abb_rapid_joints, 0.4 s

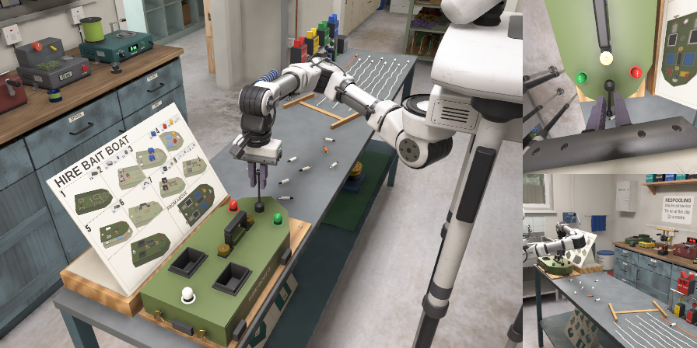R joints 28 102 -75 117 -73 98 -7, 593 218 167, 0 0 -100, 99 13 0, 15. Torso joints 631. Base. Camera 163 1028 790, 39 -74 -55, -89 -45 -2
MoveAbsJ [28.4,101.5,-75.3,116.7,-72.9,97.8,-6.8], vmax, fine, tool0;
g_MoveTo 15.2;
Set_torso [631.5];
Set_base [0.0,0.0,0.0];

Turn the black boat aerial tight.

MoveAbsJ [28.5,101.5,-75.2,116.8,-73.1,97.6,-58.8], vmax, fine, tool0;
Set_base [0.0,-0.1,0.0];
